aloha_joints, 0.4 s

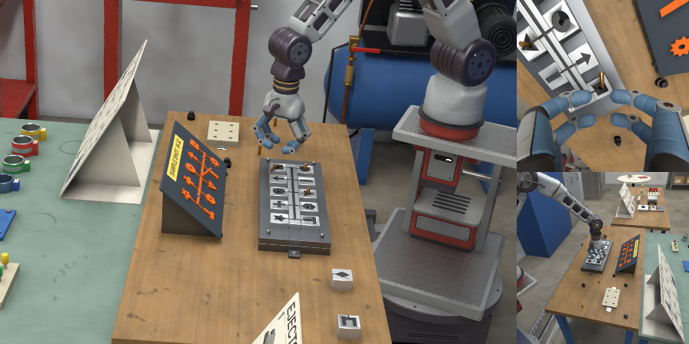R joints 37 32 106 0 42 58, 719 -324 88, 0 0 -100, -9 -100 0, 23, tips 18 -22 131, 18 18 130, -18 18 130, -18 -18 130. Torso joints 396. Base. Camera 2455 261 967, -83 -30 -46, -38 92 8
[0.644, 0.562, 1.851, 0.000, 0.732, 1.012, 0.18, 0.018, -0.022, 0.131, 0.018, 0.018, 0.130, -0.018, 0.018, 0.130, -0.018, -0.018, 0.130, 0.396, 0.000, 0.000, 0.000]

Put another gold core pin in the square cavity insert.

[0.644, 0.569, 1.853, 0.000, 0.724, 1.012, 0.15, 0.018, -0.018, 0.130, 0.018, 0.018, 0.130, -0.018, 0.018, 0.131, -0.018, -0.018, 0.131, 0.396, 0.000, 0.000, 0.000]
